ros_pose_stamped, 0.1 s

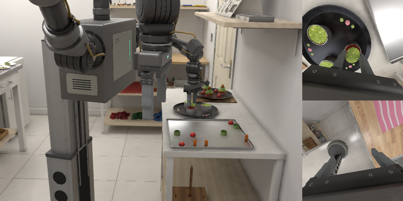R 386 -507 1302, 0 0 -100, 0 -100 0, 110. L 334 606 950, 0 0 -100, -49 -87 0, 41. Base. Camera 541 -1146 1521, -24 92 -30, 97 25 2
right_pose: {position: {x: 0.3864, y: -0.5072, z: 1.3019}, orientation: {x: -1.000, y: 0.000, z: 0.000, w: 0.000}}
right_gripper: {position: 0.1100}
left_pose: {position: {x: 0.3340, y: 0.6063, z: 0.9499}, orientation: {x: 0.967, y: -0.254, z: 0.001, w: 0.001}}
left_gripper: {position: 0.0414}
base: {forward: 0.0000, left: 0.0000, turn_left: 0.000}

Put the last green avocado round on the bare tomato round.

right_pose: {position: {x: 0.3863, y: -0.5073, z: 1.3019}, orientation: {x: -1.000, y: 0.000, z: 0.000, w: 0.000}}
left_pose: {position: {x: 0.3341, y: 0.6063, z: 0.9408}, orientation: {x: 0.967, y: -0.254, z: 0.001, w: 0.001}}
left_gripper: {position: 0.0402}
